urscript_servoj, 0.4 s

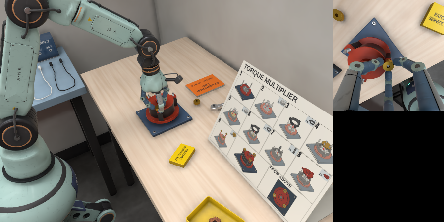R joints 6 11 111 1 48 152, 417 -41 98, 1 0 -100, -93 -37 -1, 26, tips 0 -22 146, 18 11 146, -18 10 146. Torso joints 228. Base. Camera 122 -908 791, 27 74 -62, 89 -44 -14
servoj([0.0961, 0.1879, 1.9301, 0.0182, 0.8452, 2.6529])
rq_move(207)
set_thumb([0.000, -0.022, 0.146])
set_index([0.018, 0.011, 0.146])
set_middle([-0.018, 0.010, 0.146])
set_torso([0.228])
set_base([0.000, 0.000, 0.0000])

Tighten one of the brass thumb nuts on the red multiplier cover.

servoj([0.0957, 0.1864, 1.9266, 0.0165, 0.8530, 1.6981])
rq_move(197)
set_thumb([0.000, -0.023, 0.146])
set_index([0.021, 0.012, 0.146])
set_middle([-0.020, 0.012, 0.145])
